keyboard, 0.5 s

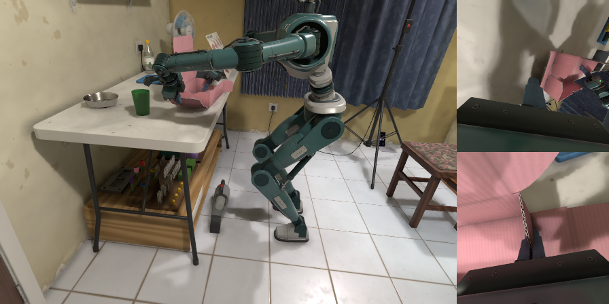R -117 392 1502, -51 86 6, 15 2 99, 2. L -193 336 1081, 11 78 61, 15 -62 77, 0. Base. Camera 1153, 2 47 88, 100 -4 0

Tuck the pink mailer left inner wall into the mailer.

R> x2 L> d2 r3 w11 z16
